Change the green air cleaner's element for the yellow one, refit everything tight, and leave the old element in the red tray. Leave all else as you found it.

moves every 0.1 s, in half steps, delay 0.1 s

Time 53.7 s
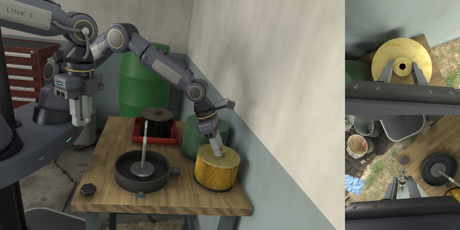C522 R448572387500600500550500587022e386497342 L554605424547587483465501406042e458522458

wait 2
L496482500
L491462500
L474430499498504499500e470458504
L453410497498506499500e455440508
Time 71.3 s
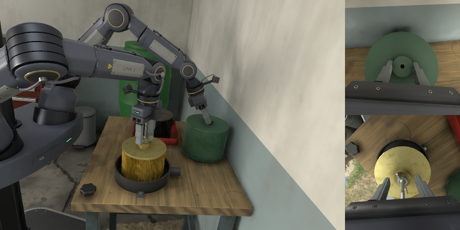C522 R487598420500600500545500589058e438524361 L548596471550587496492500400045e450507477

R498498499500500500460
hold
hold
R497498501500500500468
hold
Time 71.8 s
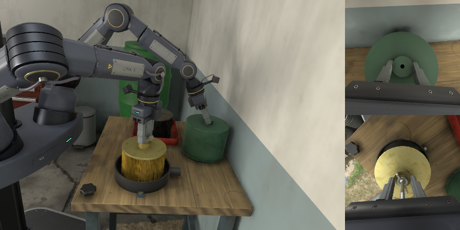C522 R487598420500600500545500589030e438524361 L548596471550587496492500400045e450507477

hold
hold
hold
R497498501500524500500
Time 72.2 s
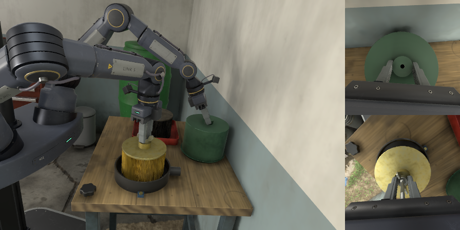C522 R487598420500600500545500589023e438524361 L548596471550587496492500400045e450507477

R497500501500568500500
R497500501500602500500
R497500501500614500500
R497500501500618500500e493480516
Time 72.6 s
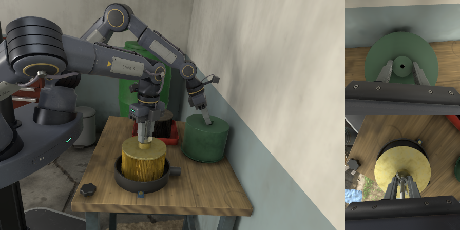C522 R488598420500600500577500564023e437521363 L548596471550587496492500400045e450507477

R497500501500614500500
R497500497500590500500
R497498497500550500500
hold
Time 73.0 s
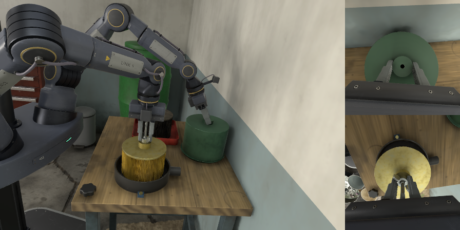C522 R488598420501600500600500493022e435517366 L548596471550587496492500400045e451506477

hold
R496498498499506502536
hold
hold
hold
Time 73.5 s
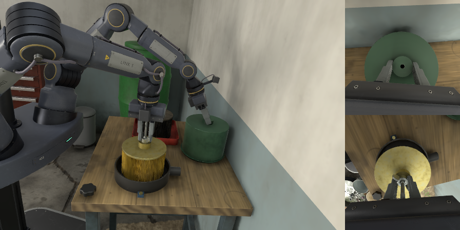C522 R488598420500600500599500487028e435516366 L548596471550587496492500400045e450506477

hold
hold
R498498499
R498484499
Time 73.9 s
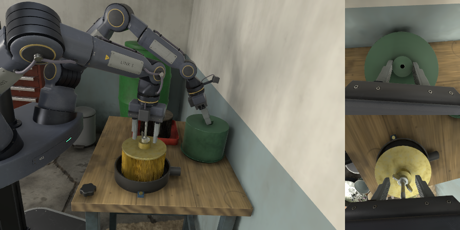C522 R487598420500600500599500485059e435516367 L548596471550587496492500400045e451506477

R497464501
R497434501
R498412499 L498494499
R498406499 L496482498
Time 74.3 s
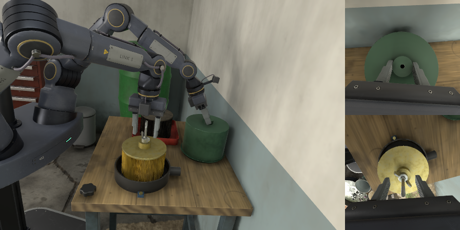C522 R487591420500600500599500485059e433514367 L548596471550587496492500400045e451506477

R496418498500500500508e486486502 L493462497
R486438492 L481430483499504497500
R474462480500502500500 L462404468499510497500
R455486464500504500500 L448400455499512497500
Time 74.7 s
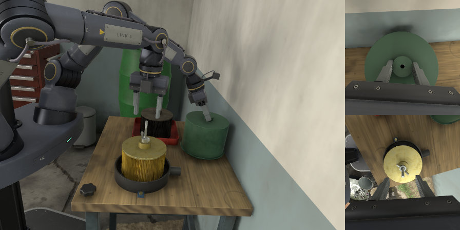C522 R487574420500600500599500485066e428510367 L547590470549587496492500400045e447504477

R441500452500506500500 L441404450501514498500
R428510441500508500500 L441410450500514500500
R417512435500510500500 L441408450498514499500
R415512431500510500500 L441408450499514497500
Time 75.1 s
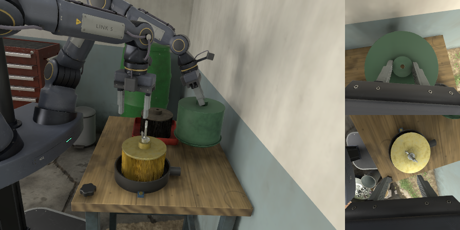C522 R476573411500600500598500481067e418503359 L536571460549587491482500402044e434494479

R414514433500508500500 L440408449501514498500
R417524435500508500500 L441406450501514498500
R428538441499510502500 L443410451498514499500
R443564455499510502500 L439414446498516499500
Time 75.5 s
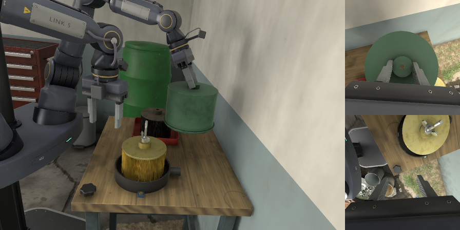C522 R458577397501600500597499475067e398496351 L524553450548587487472501404044e422488482

R464584473500508500500 L434424442499516497500
R482598487500506500500 L426444434499518497500
R492604494500506500500e559532485 L418464428498520499500
R498602499500506500500 L416482428498522499500
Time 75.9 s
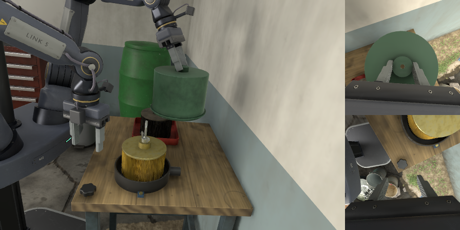C522 R450594390500600500595500469067e396497348 L510538438546587481461501408044e414486486

R497600501500506500500 L414494429498522499500
R497574503500504500500 L421514436500520500500
R497546501 L439534451500514500500
R499522502 L458560466500510500500
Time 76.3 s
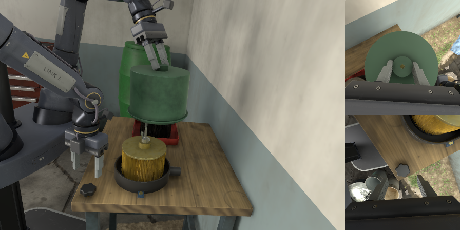C522 R450614390499600500594501465067e409504347 L494538424543587474448500414044e408485489

L477580483e498498484
L492594499
L495604502
R498498499 L498604505
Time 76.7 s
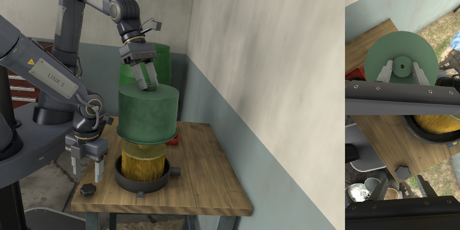C522 R450616390500600500594500465067e411505347 L488555418542586472444500417044e407484486

L498598504
R497498501500502500500 L498576504
L497546503
L497518503
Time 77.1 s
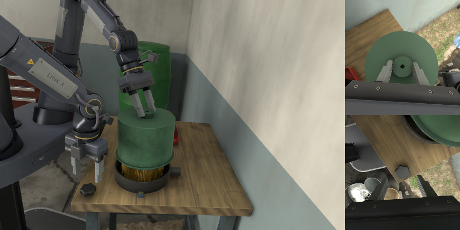C522 R450616389500600500594500465067e411505347 L488575418542587472444500417044e412485479

hold
hold
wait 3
L498494504
hold
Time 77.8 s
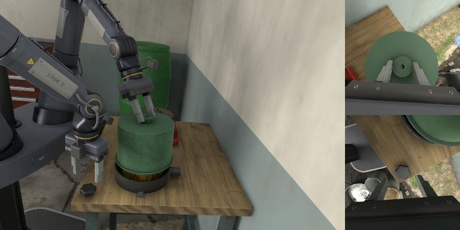C522 R450616390500600500593500464067e411505347 L488578419541587473444500417044e413486478

hold
hold
R500514500500500500496 L499504502
R500532500 L502516501
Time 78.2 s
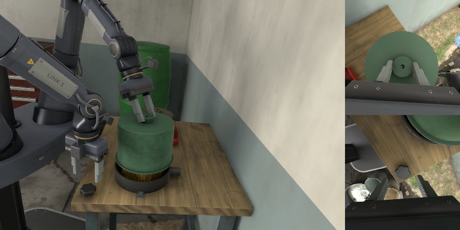C522 R450617390500600500593500464067e411505347 L488578419541587473444500417044e413486478

R500554500 L502526501
R499566502 L499528502
R499558502 L499530502
R497540501 L499524502
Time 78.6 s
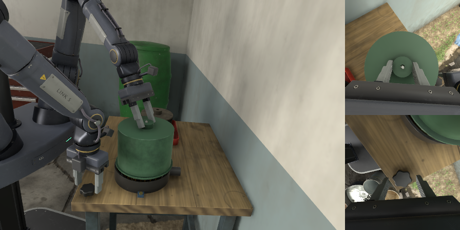C522 R450628390499600500593501464063e419510348 L489585419541587472444500417045e415486476

R498516499499500497500 L497510501
hold
R500500500
R499498502500500500460
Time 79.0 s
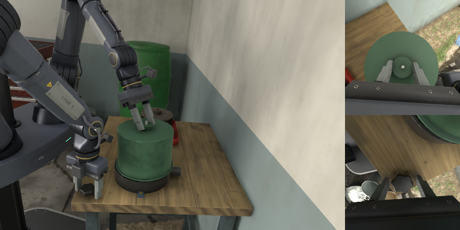C522 R450632390500600500593500464063e423512349 L489586419542586472445500417044e416487474

R499498502500500500460e499506493
R500498500500500500460e499504493
hold
R498498499500500500460
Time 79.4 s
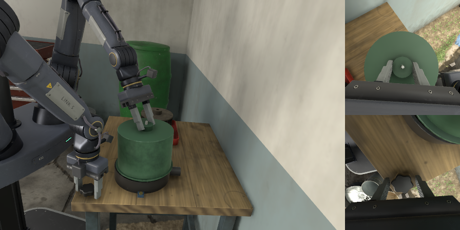C522 R450632390500600500593500464051e423513348 L489586419542586472444500417044e416487475

R497498501500500500460
R497498501500500500490
R500498500500500500490
R500498500500500500490
hold
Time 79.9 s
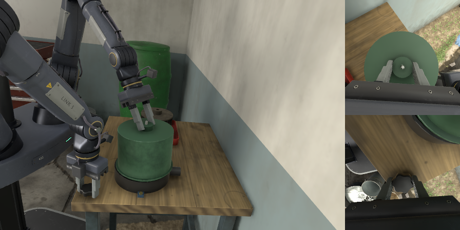C522 R450632390500600500593500464044e423513348 L489586419542586472444500417044e416487474

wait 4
L500502500
L500494500
L497490501501500503500
L497488501501500503500
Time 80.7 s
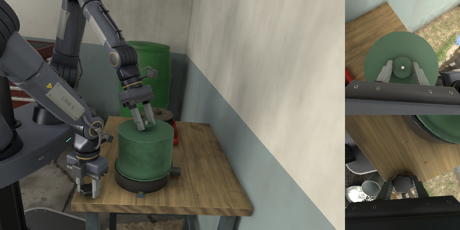C522 R450632389500600500593500464044e422513348 L489586419542587472444500417044e416487475

L496488500503500503500
L496488500
hold
L497494501500500500500
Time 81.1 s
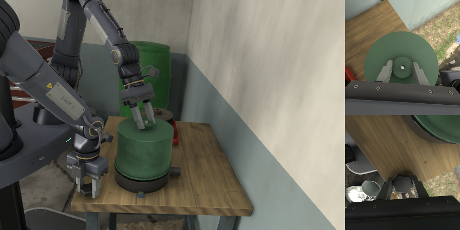C522 R450632389500600500593500464044e422513348 L489584419539588474444500417044e416487475

hold
hold
L497500503
L497506503
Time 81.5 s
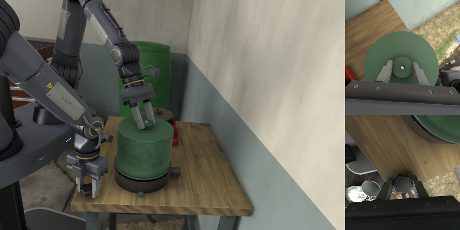C522 R450632390500600500593500464044e422513348 L489584419539589474444500417044e416487475

L497512503
L497510501
L497504503
L497498503
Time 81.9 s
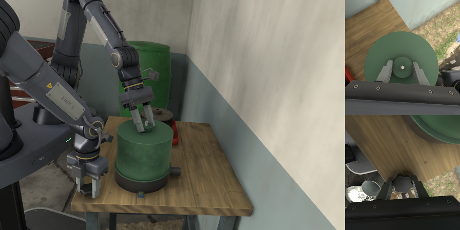C522 R450632389500600500593500464044e422513348 L489587419539588474444500417044e417487474

hold
hold
L499502502502500501526
hold
hold
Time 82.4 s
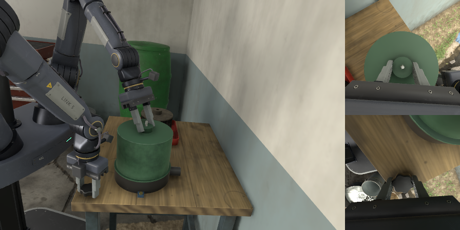C522 R450632390500600500593500464044e422513348 L488587419539588474444500417044e418487474

hold
hold
hold
R499492502
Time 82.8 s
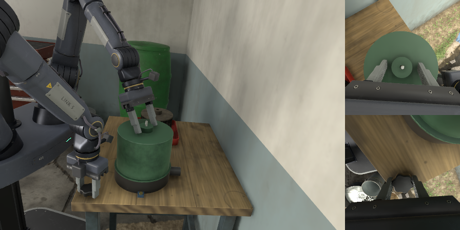C522 R450632389500600500593500464044e422513348 L489587419539589474444500417071e418487474

R499476502
R497450501
R497422501
R500402500
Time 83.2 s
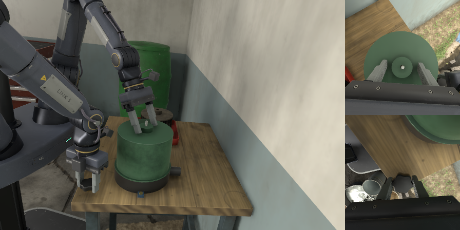C522 R450625390500600500593500464044e419510348 L489587419539589474444500417070e418487474

R500392500
R499392502 L497494501501500498500
R499388502 L497478501499500497500
R499388502 L499454506497500497500
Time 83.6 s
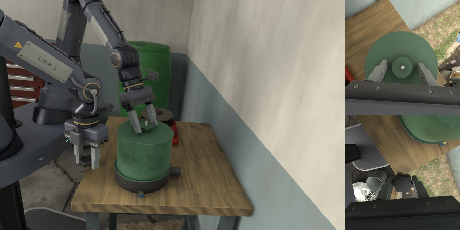C522 R450603390500600500593500464044e404500347 L489586419539588474444501417070e417487474

R497392501500498500500 L503432519497500497500
R502398505 L507432538497500497500
R509408510 L512452562497500497500
R525426522499498502500 L520474583499500497500
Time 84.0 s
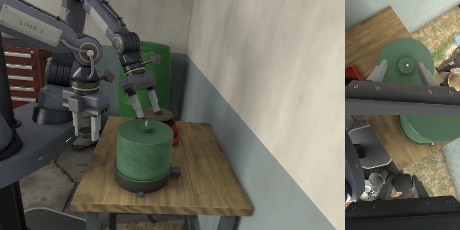C522 R451581390500600500594500465044e390494350 L490574424541587472444500417070e413485482

R545448537e549514502 L521490599
R564472553 L524498607
R573488561 L525500610
R577498567501498498500 L524498607
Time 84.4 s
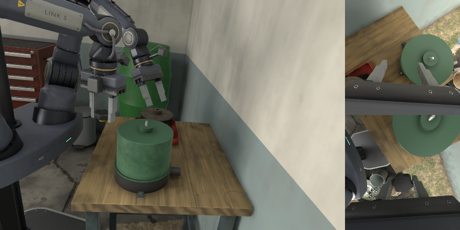C522 R461571398499600500594501466044e398496351 L495572445542586472444500417070e410486496

R581500569 L523498611
R581500569 L522498608
R578500565499498497500 L522498604
R565504555 L520498588
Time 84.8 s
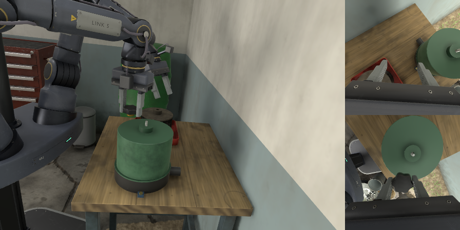C522 R478571412499600500594501467044e418503359 L500572467542586472444500417070e408487504

R547510541 L514498563
R527518523 L507498534
R511526509
R500524500 L497498501
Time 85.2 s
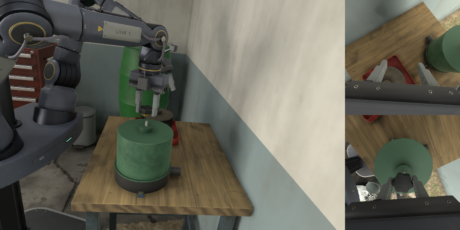C522 R487574420500600499595500468044e428509368 L503572479542586472444500417070e408487507

hold
hold
R498498499
hold
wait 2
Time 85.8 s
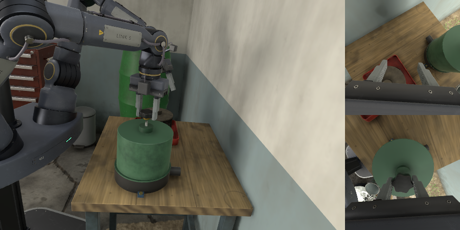C522 R487577420500600500595500468044e429510368 L503572479542586472444500417070e408487507

L497500497
hold
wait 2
R499508497
R499518497
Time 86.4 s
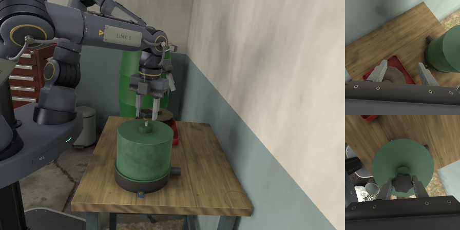C522 R487577420500600500595500468044e429510368 L503572479542586472444500417070e408487506

R499524497
R496522498
hold
R496504498
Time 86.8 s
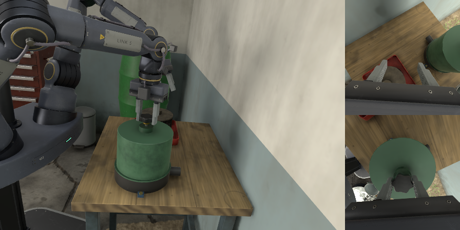C522 R488581420500600500595500468044e430511368 L503572479542587472444500417070e408487506

R496500498
hold
R496500498500506500500
R496500498500546500500e501500503
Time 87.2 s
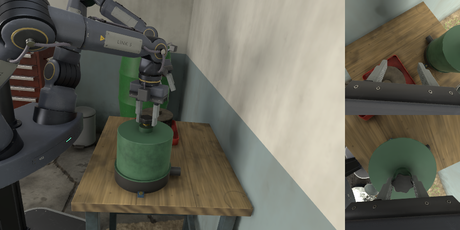C522 R488582420500600500595500468044e430511368 L503572479542586472444500417070e408487506

R496500498500588500500
R496500498500612500500
R496500498500614500500
R496500498500616500500
